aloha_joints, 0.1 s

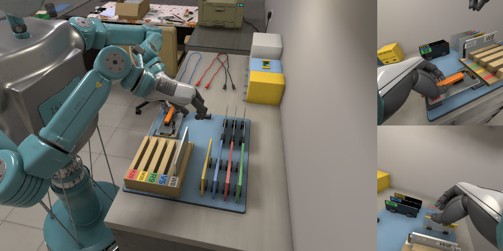R joints 92 27 -58 102 49 -82 77, 599 -48 195, 21 42 -88, 98 -10 19, 20, tips 15 29 125, 21 63 126, 4 64 126. L joints 70 57 -64 136 42 -68 94, 469 124 41, 10 -50 -86, -99 -10 -5, 10, tips 17 -36 122, 23 -62 124, 5 -61 123. Torso joints 269. Base. Camera 751 -537 586, -24 72 -65, 95 31 0
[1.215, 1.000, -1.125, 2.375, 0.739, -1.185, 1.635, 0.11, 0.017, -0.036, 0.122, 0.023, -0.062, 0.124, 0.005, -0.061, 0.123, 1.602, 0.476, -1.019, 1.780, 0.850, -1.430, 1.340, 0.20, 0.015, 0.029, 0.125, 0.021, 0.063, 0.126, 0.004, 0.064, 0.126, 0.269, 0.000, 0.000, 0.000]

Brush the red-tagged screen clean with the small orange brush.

[1.218, 1.121, -1.135, 2.377, 0.793, -1.079, 1.586, 0.00, 0.018, -0.054, 0.115, 0.022, -0.053, 0.121, 0.005, -0.053, 0.119, 1.645, 0.415, -1.082, 1.602, 0.847, -1.397, 1.173, 0.15, 0.015, 0.031, 0.125, 0.021, 0.061, 0.126, 0.004, 0.061, 0.126, 0.270, 0.000, 0.000, 0.000]
